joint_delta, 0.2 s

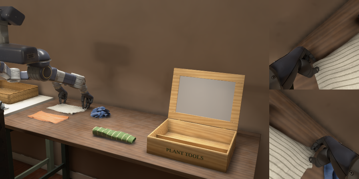R joints -1 70 -82 29 58 -54 36, 680 -47 842, -20 0 -98, 98 1 -20, 26, tips 15 25 125, 25 66 126, 6 67 126, -10 41 62, -21 39 56. L joints 19 66 -77 40 54 -56 25, 677 184 843, -20 0 -98, -98 -1 20, 14, tips 15 -27 124, 15 -67 126, 7 -45 72, -10 -40 64, -22 -40 56. Torso joints 621. Base. Camera -999 -1355 1538, 86 45 -25, 47 -88 2

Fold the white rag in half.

R509498492517485510518508t500497499i499505499m500504500r500500502l500500502 L507496497513488512511508t500505500i500496499m499500502r500500501l500500502
